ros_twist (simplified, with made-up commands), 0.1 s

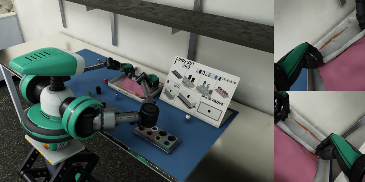R 690 -89 39, 33 10 -94, 93 16 34, 0, tips 16 39 125, 20 52 126, 4 50 126, -13 47 122, -28 49 109. L 699 108 37, 33 -8 -94, -93 15 -34, 0, tips 16 -45 122, 21 -59 125, 4 -59 125, -12 -53 122, -27 -55 109. Base. Camera -397 -927 906, 62 55 -55, 66 -75 0

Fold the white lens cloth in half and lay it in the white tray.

right_twist: {linear: {x: -0.005, y: 0.004, z: 0.002}, angular: {x: -0.02, y: 0.16, z: 0.00}}
right_gripper: {position: 0.000}
right_thumb: {thumb_x: 0.000, thumb_y: -0.023, thumb_z: 0.013}
right_index: {index_x: 0.004, index_y: 0.014, index_z: 0.009}
right_middle: {middle_x: 0.000, middle_y: 0.000, middle_z: 0.000}
right_ring: {ring_x: 0.000, ring_y: 0.010, ring_z: 0.000}
right_little: {little_x: 0.000, little_y: 0.010, little_z: 0.000}
left_twist: {linear: {x: -0.005, y: -0.002, z: 0.002}, angular: {x: 0.04, y: 0.15, z: 0.00}}
left_gripper: {position: 0.000}
left_thumb: {thumb_x: 0.001, thumb_y: 0.027, thumb_z: 0.011}
left_index: {index_x: 0.000, index_y: 0.000, index_z: 0.000}
left_middle: {middle_x: 0.000, middle_y: 0.000, middle_z: 0.000}
left_ring: {ring_x: 0.000, ring_y: 0.000, ring_z: 0.000}
left_little: {little_x: -0.006, little_y: -0.010, little_z: 0.000}
cmd_vel: {linear: {x: 0.000, y: 0.000}, angular: {z: 0.00}}
